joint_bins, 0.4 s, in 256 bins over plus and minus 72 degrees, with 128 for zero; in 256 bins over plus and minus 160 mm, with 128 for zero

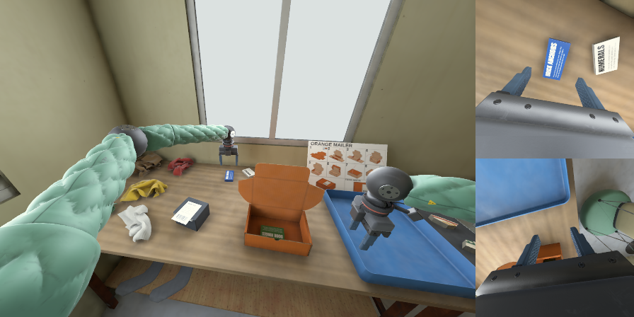R joints 100 63 -103 132 -90 84 -27, 570 -261 161, 0 0 -100, -100 -10 0, 60. L joints 95 35 -107 67 99 -78 -137, 986 313 108, 0 0 -100, 23 -97 0, 88. Torso joints 637. Base. Camera 152 23 623, 85 23 -48, 26 -96 0

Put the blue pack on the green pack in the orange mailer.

128 128 128 128 128 128 128 139 123 126 126 125 127 134 128 173 127 128 128 128
